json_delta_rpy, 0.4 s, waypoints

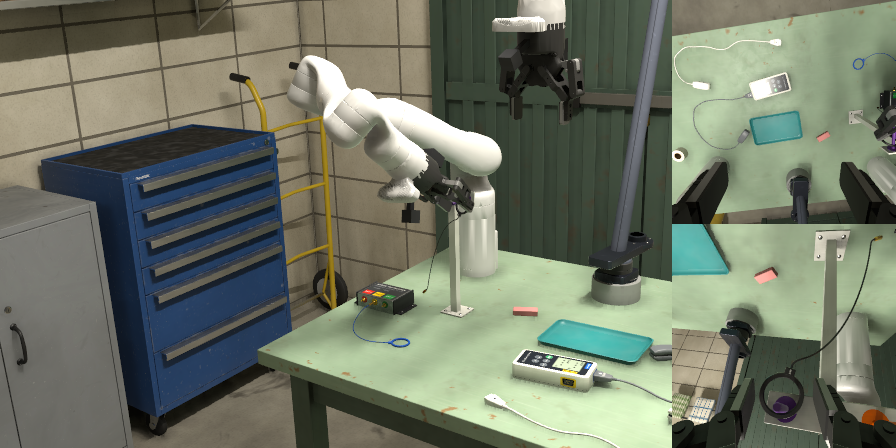R 325 -167 259, -75 8 -65, 2 -99 -15, 48. L 371 60 460, 0 0 -100, 0 -100 0, 85. Camera 1522 848 714, -63 -72 -30, -74 67 -6

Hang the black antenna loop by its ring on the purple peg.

{"right": {"position": {"x": 5.4, "y": -0.6, "z": 4.0}, "grip": 0.68}, "left": {"position": {"x": 0.0, "y": 0.0, "z": 0.1}}}
